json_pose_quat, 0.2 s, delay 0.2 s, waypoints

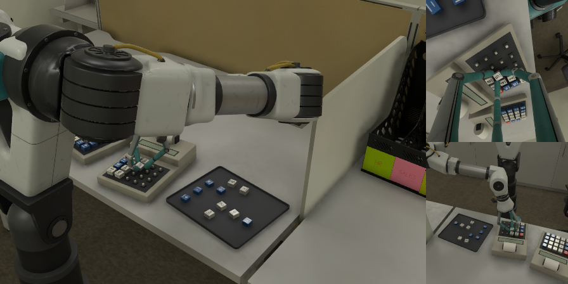R 392 126 50, -1 26 -97, -59 78 21, 20, tips 0 -15 199, 15 8 199, -15 10 199. Camera -344 -670 821, 67 50 -55, 61 -79 1
{"arm": {"position": [0.392, 0.126, 0.050], "rotation": [0.038, -0.307, 0.943, 0.126], "gripper": 0.020, "thumb": [0.000, -0.015, 0.199], "index": [0.015, 0.008, 0.199], "middle": [-0.015, 0.010, 0.199]}}

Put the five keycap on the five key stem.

{"arm": {"gripper": 0.025, "thumb": [0.000, -0.017, 0.199], "index": [0.017, 0.009, 0.200], "middle": [-0.016, 0.011, 0.200]}}
